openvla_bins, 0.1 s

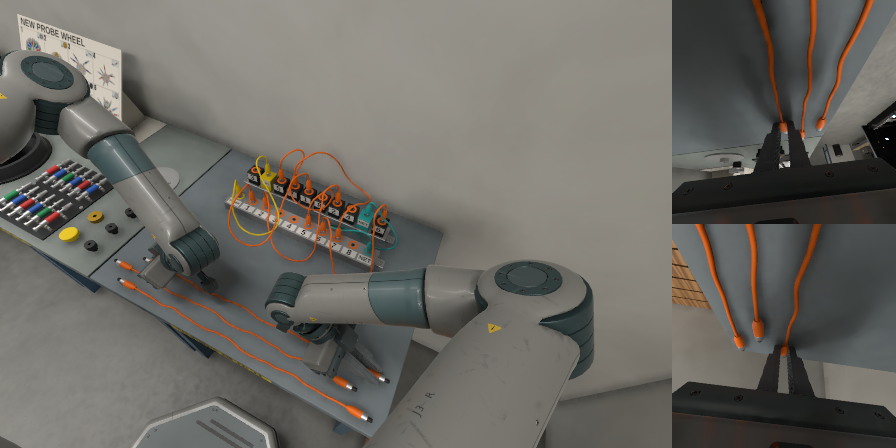R 76 304 615, 58 69 43, 41 -70 58, 13. L -438 93 725, -70 16 70, -41 70 -58, 13. Base. Camera 682, 8 -61 -79

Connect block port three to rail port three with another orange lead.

129 122 121 128 128 128 0 128 122 121 128 128 128 0 128 128 128
